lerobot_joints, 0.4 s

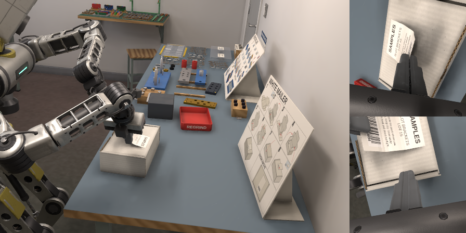R joints 70 50 -49 88 96 -94 -43, 503 -229 132, 10 47 -88, 98 -20 0, 0. L joints 111 -5 -102 89 75 -73 -2, 469 -128 133, 57 -11 -82, -80 15 -58, 0. Torso joints 356. Base. Camera 586 -1201 677, 5 90 -43, 100 -2 7
{"right_j1.pos": 69.8, "right_j2.pos": 50.4, "right_j3.pos": -48.9, "right_j4.pos": 88.2, "right_j5.pos": 96.2, "right_j6.pos": -93.9, "right_j7.pos": -43.3, "right_grip.pos": 0, "left_j1.pos": 110.7, "left_j2.pos": -5.1, "left_j3.pos": -102.3, "left_j4.pos": 88.5, "left_j5.pos": 75.4, "left_j6.pos": -72.8, "left_j7.pos": -2.0, "left_grip.pos": 0, "t1.pos": 356.3, "forward.pos": 0.0, "left.pos": 0.0, "turn_left.pos": 0.0}

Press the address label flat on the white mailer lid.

{"right_j1.pos": 66.1, "right_j2.pos": 45.0, "right_j3.pos": -49.0, "right_j4.pos": 92.5, "right_j5.pos": 95.0, "right_j6.pos": -86.1, "right_j7.pos": -37.0, "right_grip.pos": 0, "left_j1.pos": 109.1, "left_j2.pos": -5.7, "left_j3.pos": -105.4, "left_j4.pos": 90.7, "left_j5.pos": 72.8, "left_j6.pos": -70.9, "left_j7.pos": 2.0, "left_grip.pos": 0, "t1.pos": 357.2, "forward.pos": 0.1, "left.pos": 0.0, "turn_left.pos": 0.0}
